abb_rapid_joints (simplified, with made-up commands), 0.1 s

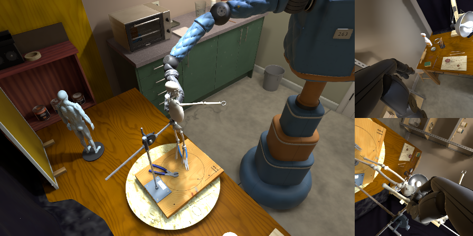R joints 65 83 -122 43 42 55 -28, 390 -794 1196, 80 -50 -34, 45 87 -22, 0, tips 25 47 121, 24 57 122, 6 35 87, -13 54 117. L joints 100 15 -78 110 67 -102 90, 432 -7 1433, 0 0 -100, -100 0 0, 96, tips 17 13 122, 29 -106 123, 6 -107 125, -18 -107 121. Torso joints 662. Camera 1081 -654 1812, -71 -10 -70, -8 99 -6
T_ROB_R: MoveAbsJ [64.9,83.4,-121.7,43.2,41.5,55.2,-28.5], v10, fine, tool0;
T_ROB_R: g_MoveTo 0.0;
T_ROB_R: Set_thumb [24.8,46.8,120.6];
T_ROB_R: Set_index [24.5,57.5,122.5];
T_ROB_R: Set_middle [5.6,34.6,86.6];
T_ROB_R: Set_ring [-13.3,54.5,117.4];
T_ROB_L: MoveAbsJ [100.2,14.8,-78.1,110.0,66.7,-102.4,89.9], v10, fine, tool0;
T_ROB_L: g_MoveTo 96.0;
T_ROB_L: Set_thumb [16.8,12.6,122.0];
T_ROB_L: Set_index [29.1,-106.0,123.5];
T_ROB_L: Set_middle [5.6,-106.9,124.6];
T_ROB_L: Set_ring [-18.0,-107.0,121.0];
Set_torso [661.5];

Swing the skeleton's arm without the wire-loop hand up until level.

T_ROB_R: MoveAbsJ [72.4,85.6,-122.6,44.9,25.3,52.8,-11.6], v300, fine, tool0;
T_ROB_R: Set_thumb [27.3,61.5,113.3];
T_ROB_R: Set_index [23.5,44.4,116.5];
T_ROB_R: Set_middle [5.6,37.5,94.0];
T_ROB_R: Set_ring [-13.5,53.3,117.1];
T_ROB_L: MoveAbsJ [100.2,14.6,-78.2,109.7,66.6,-102.4,89.8], v20, fine, tool0;
